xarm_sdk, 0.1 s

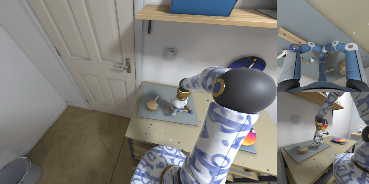R 459 17 56, 0 -4 -100, -18 98 -4, 13, tips 0 -13 131, 14 6 132, -14 5 132. Base. Camera 16 171 685, 65 17 -74, 25 -97 0
arm.set_servo_cartesian([459.2, 17.3, 55.6, -177.7, -0.1, -169.8])
arm.set_gripper_position(75)
arm.move_thumb(0.0, -12.5, 130.6)
arm.move_index(14.2, 6.3, 132.2)
arm.move_middle(-13.8, 5.1, 131.9)
base.move(0.0, 0.0, 0.0)

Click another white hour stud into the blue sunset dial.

arm.set_servo_cartesian([467.2, 0.6, 63.5, -169.6, -1.0, -170.6])
arm.set_gripper_position(0)
arm.move_index(8.4, 5.1, 129.1)
arm.move_middle(-7.7, 5.0, 128.8)
